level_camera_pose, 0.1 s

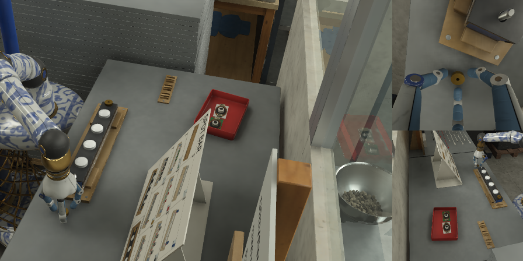R -272 1091 880, 0 100 -1, 96 -1 -29, 43, tips 0 -29 147, 26 15 146, -25 15 147. Base. Camera 1110, 6 65 76, 100 -10 0
R432773470500600499596499471043t500500500i500500500m500500500 B500500500

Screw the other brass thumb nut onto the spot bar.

Rt500501500
